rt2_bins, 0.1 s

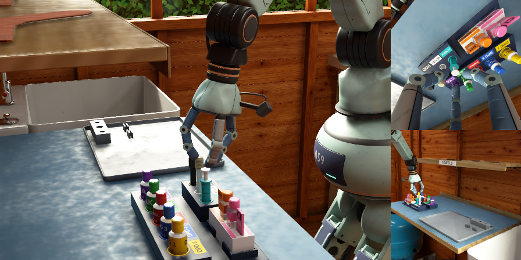R 477 244 135, 20 1 -98, 90 39 19, 32, tips 0 -24 147, 21 12 146, -21 12 146. Base. Camera 778 1164 512, -27 -91 -32, -96 29 -1

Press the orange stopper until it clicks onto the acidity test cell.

0 128 128 128 128 128 128 196 128 128 128 128 128 128 128 128 128 128 128 128
